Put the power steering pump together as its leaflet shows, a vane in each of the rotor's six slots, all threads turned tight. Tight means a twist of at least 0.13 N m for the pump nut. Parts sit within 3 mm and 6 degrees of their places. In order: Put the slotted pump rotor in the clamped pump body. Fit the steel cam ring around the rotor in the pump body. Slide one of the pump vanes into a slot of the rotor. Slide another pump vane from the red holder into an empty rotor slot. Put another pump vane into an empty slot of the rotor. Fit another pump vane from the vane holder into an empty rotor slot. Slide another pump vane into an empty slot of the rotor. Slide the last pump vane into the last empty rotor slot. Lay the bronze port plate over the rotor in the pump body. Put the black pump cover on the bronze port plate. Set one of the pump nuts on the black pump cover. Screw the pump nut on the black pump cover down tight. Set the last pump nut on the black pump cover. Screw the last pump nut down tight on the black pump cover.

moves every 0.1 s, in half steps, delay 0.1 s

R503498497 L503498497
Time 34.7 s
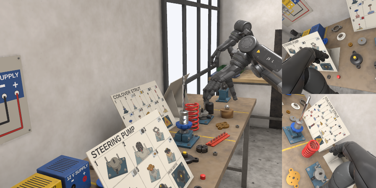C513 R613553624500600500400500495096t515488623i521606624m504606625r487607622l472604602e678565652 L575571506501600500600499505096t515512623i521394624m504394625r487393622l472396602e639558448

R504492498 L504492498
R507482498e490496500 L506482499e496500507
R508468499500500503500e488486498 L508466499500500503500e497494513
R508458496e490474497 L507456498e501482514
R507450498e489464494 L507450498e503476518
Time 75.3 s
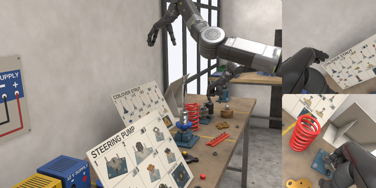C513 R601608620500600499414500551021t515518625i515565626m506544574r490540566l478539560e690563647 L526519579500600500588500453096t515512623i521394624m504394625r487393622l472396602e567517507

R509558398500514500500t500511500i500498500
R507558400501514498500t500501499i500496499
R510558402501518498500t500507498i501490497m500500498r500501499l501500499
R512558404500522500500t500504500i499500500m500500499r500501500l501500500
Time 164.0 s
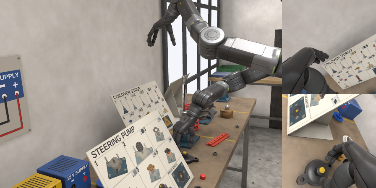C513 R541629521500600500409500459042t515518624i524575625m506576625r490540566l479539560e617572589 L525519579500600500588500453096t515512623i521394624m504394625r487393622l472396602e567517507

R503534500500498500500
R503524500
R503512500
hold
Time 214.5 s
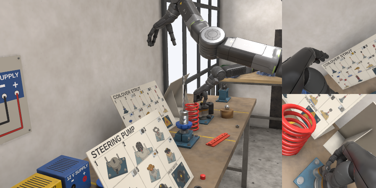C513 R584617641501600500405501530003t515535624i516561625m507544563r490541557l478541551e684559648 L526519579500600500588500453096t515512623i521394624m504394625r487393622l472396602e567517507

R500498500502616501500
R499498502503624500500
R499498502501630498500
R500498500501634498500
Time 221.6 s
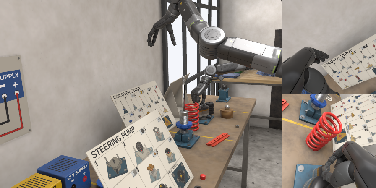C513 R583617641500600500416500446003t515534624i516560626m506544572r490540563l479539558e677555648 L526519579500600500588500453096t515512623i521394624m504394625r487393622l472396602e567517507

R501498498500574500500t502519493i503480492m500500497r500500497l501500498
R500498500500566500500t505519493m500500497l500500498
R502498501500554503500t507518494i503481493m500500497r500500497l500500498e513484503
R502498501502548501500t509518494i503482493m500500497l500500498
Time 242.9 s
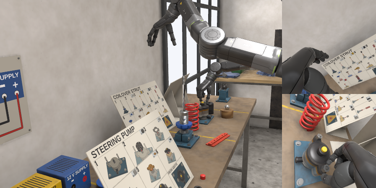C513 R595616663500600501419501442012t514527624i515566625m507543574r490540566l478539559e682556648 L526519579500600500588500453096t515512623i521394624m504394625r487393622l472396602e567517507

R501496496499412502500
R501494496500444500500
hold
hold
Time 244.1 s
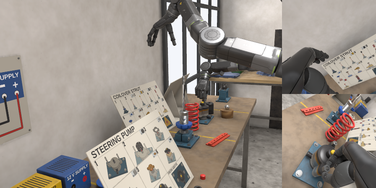C513 R595616663500600500452500412006t515532624i515562626m507543574r490540566l478539559e667557645 L526519579500600500588500453096t515512623i521394624m504394625r487393622l472396602e567517507

R503498497502508501500t501506498i501492497m500500499r500500499l501500499
R501498498502534501500t501513496i502487495m500500497r500500497l501500497
R501498498500564500500t502516495i503483494
R503496500500588500500i503485495m500500497r500500497e595490516
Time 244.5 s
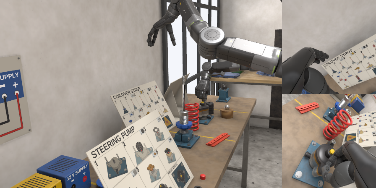C513 R595617663500600501440500420004t515533624i516560625m507543572r490540564l479539558e670557646 L525519579500600500588500453096t515512623i521394624m504394625r487393622l472396602e567517507

R503496500500600500500t502516495i503484495m500500497r500500497l501501497
R503496497502600501500i502484494m500500497
R501496496500592503500m500500497r500500497
R500496497500582503500m500500497r500501497l500500498
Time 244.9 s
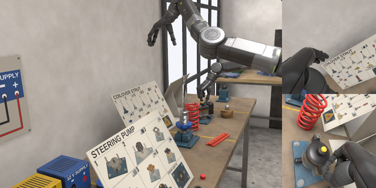C513 R595616663501600501404501471003t515534624i516560625m507543569r490540561l479540554e687555649 L526519579500600500588500453096t515512623i521394624m504394625r487393622l472396602e567517507

R500498497500576500500
R500498497500576500500m500500497r500501497l500501498
R501498496500576500500
R501496496500576500500m500500497r500501498l500501499
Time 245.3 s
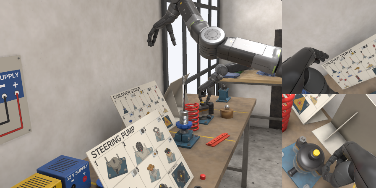C513 R595617663501600500402501521003t515534624i516560625m507544566r490541557l479540552e694552649 L526519579500600500588500453096t515512623i521394624m504394625r487393622l472396602e567517507

R500498497502582501500
R500498497502594501500
R500496497502604501500m500501499r500502499l500501499
R498496499500616500500e423524493
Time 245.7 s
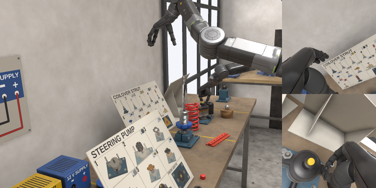C513 R595617663500600500429500571003t515534624i516560625m507544563r490542556l478541551e692554649 L526519579500600500588500453096t515512623i521394624m504394625r487393622l472396602e567517507

R498498499500626500500
R498496499501634498500
R500496497501634498500e380530469
R500496497500620497500
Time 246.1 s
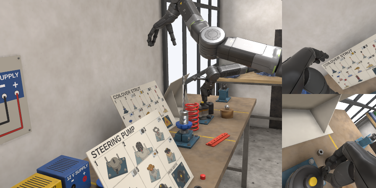C513 R595617663499600500505500600004t513533624i516559625m507545563r490543556l478542551e676559647 L526519579500600500588500453096t515512623i521394624m504394625r487393622l472396602e567517507

R500496497500602497500t504514496i502488496
R500496497500566497500t502505499i501496499
R500496497500532497500t501499500i500501500
Rt501499500i500501500
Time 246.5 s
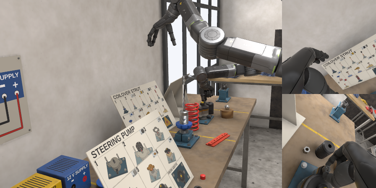C513 R595617663500600500560500580005t512532624i516560625m507545563r490543556l478542551e658563640 L526519579500600500588500453096t515512623i521394624m504394625r487393622l472396602e567517507

R500498497500498500500t501498500i499501500
R501498496500470500500t501498500i500502500
R503498497500438500500t501496500i500504500e548486524
R503498497498404499500t500497500
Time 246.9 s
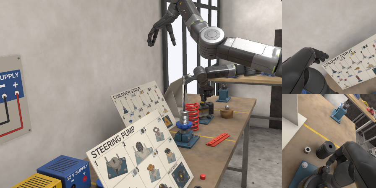C513 R595617663500600500551500586009t513530624i515562625m507545563r490543556l478542551e659563641 L526519579500600500588500453096t515512623i521394624m504394625r487393622l472396602e567517507

R503496497500382500500t501498500m500500502r500499502l500499501
R503498497500370500500m500499506r500498504l500499503
R503496497499366502500m500498507r500496505l501498506e613466523
R501496496499372502500t501500500i500501500m499500505r500498506l500499504
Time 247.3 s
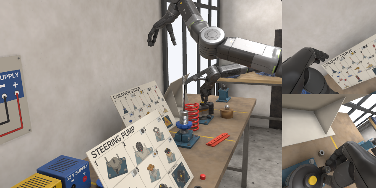C513 R595617663501600500476500597012t514527624i516565625m507544566r490542558l478541552e677559647 L526519579500600500588500453096t515512623i521394624m504394625r487393622l472396602e567517507

R501496496499380502500m499500502e578464509
R500496497499392502500m500500502l500500502
R500496500499408502500m500500502r500500502
R500496500499418502500i499500500m500500502r500500502
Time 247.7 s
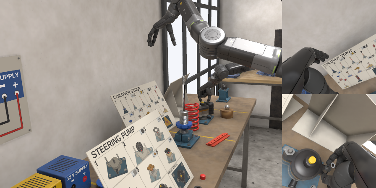C513 R595617662502600500415501553012t515527624i516566625m506543570r490540563l478540557e692553649 L526519579500600500588500453096t515512623i521394624m504394625r487393622l472396602e567517507

R500496500500422503500m500500502r500500502l500500502
R500494500500426503500m500500502r500500502
R501496498499426502500m500500502
R500496497499424502500m500501502l501499501
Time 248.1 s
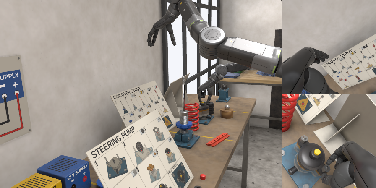C513 R595617663501600500400501498013t515527624i515567625m506543573r490540566l478540559e693552649 L526519579500600500588500453096t515512623i521394624m504394625r487393622l472396602e567517507

R500496497499418502500
R498496499502406501500e434546489
R500498497500396500500
R502500494500400500500
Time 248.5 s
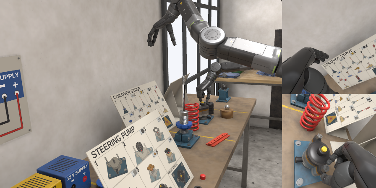C513 R595616663500600501414500449013t515527624i515567625m507544574r490540566l479539560e686556649 L526519579500600500588500453096t515512623i521394624m504394625r487393622l472396602e567517507

R501496496500412500500
R501496496500444500500
R501496496
R503496497501494498500
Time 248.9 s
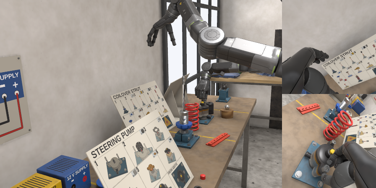C513 R595617663499600500448499414013t515527624i515566625m507544574r490540566l479539560e669560645 L525519579500600500588500453096t515512623i521394624m504394625r487393622l472396602e567517507

hold
hold
R501498498500488500500t500505500i500495500
R503496497500478500500
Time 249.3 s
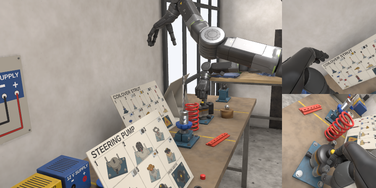C513 R595617663500600500450500414013t515527624i515566625m507544574r490540566l479539560e668560645 L526519579500600500588500453096t515512623i521394624m504394625r487393622l472396602e567517507

Ri501494500
Rt500504500i500495500
R501498498501502498500i501496499
R501498498501508498500t501509497i502491496m500500498r500501498l500500498
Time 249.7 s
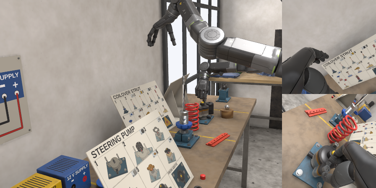C513 R595616663500600500458500409006t515532625i515561626m507544574r490540566l479539560e665559644 L525519579500600500588500453096t515512623i521394624m504394625r487393622l472396602e567517507

R501498498500538500500t502515495i503485494m500500497r500500497
R503498500502570501500t502516494i503484494l501500497
R504496498502596501500m500500497r500500497e614498522
R504496498502608501500i502484494m500500497r500500497l501501497
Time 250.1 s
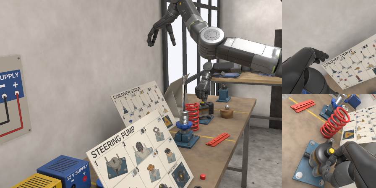C513 R595617663500600501433501426003t515534624i517560625m507544572r491540564l479539557e672560646 L525519579500600500588500453096t515512623i521394624m504394625r487393622l472396602e567517507

R503496497499606502500m500500497
R503496497499594502500m500500497r500500497l500500498
R500496497500584503500m500500497l500500498
R500496497502580501500m500500497r499500497l500500498
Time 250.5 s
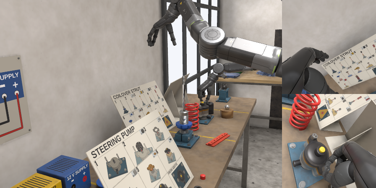C513 R595617663501600500402501483003t514534624i517560625m507544568r491540560l479540554e690558648 L526519579500600500588500453096t515512623i521394624m504394625r487393622l472396602e567517507

R501496496500578500500
R503496497500578500500t503514495m500500497r500501498l500501498
R501496496500580500500
R500496497502588501500
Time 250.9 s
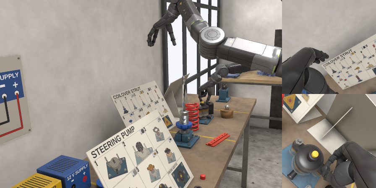C513 R595617663501600500406501534003t515534624i517560625m507544564r490540558l479540552e695555648 L526519579500600500588500453096t515512623i521394624m504394625r487393622l472396602e567517507

R500496497500596500500m500501499r499501499l500501499
R500496497500606500500
R500496497501618498500
R500496497501628498500t503515495r500502499e397534483
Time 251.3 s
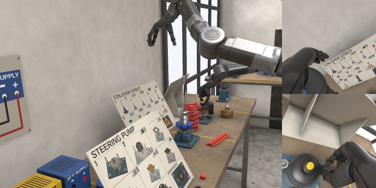C513 R595617663500600499454501589004t515533624i517560625m507545563r490541556l478541551e686561647 L526519579500600500588500453096t515512623i521394624m504394625r487393622l472396602e567517507

R500496497501634498500
R500496497501630498500
R500496497501622498500i502486495
R500496497500600497500t503511497i501491497e410514465
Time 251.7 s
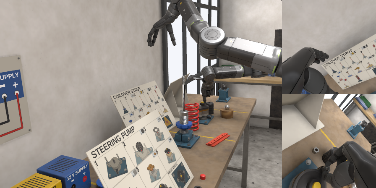C513 R595617663499600500537500593004t514533624i517559625m507545563r490543556l478541551e665568641 L526519579500600500588500453096t515512623i521394624m504394625r487393622l472396602e567517507

R500496497500560497500t501503499i500498499
Rt501499500i500501500
Rt501498500i500501500
R503496497498490499500t501498500i500502500
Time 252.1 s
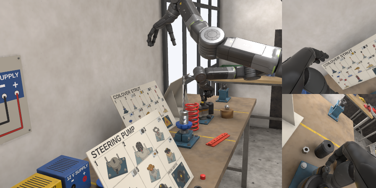C513 R595617663500600500560500580007t514531624i516561625m507545563r490543556l478541551e659568639 L526519579500600500588500453096t515512623i521394624m504394625r487393622l472396602e567517507

R503496497498462499500t501498500i500502500
R503498497500428500500i500502500
R501498496500396500500m500500502r500499501l500499501
R501498496500376500500t500499500i499502500m500499505r500499502l500499503e607470536
